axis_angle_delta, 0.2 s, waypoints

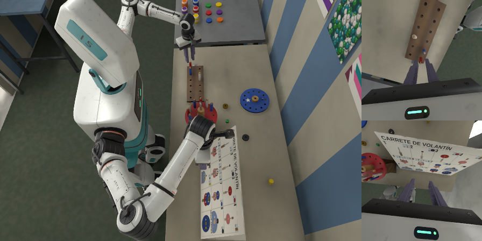R 379 -249 315, 0 0 -100, -8 -100 0, 48. L 358 440 118, 0 0 -100, -91 -42 0, 25. Base. Camera 358 -588 1226, -5 49 -87, 100 -4 -8

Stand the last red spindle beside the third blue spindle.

right position: 0.0 0.0 0.0
left position: -0.2 1.1 -1.3; rotation: 0.92 -0.29 0.25 0.3
base: 0.0 0.0 0.0
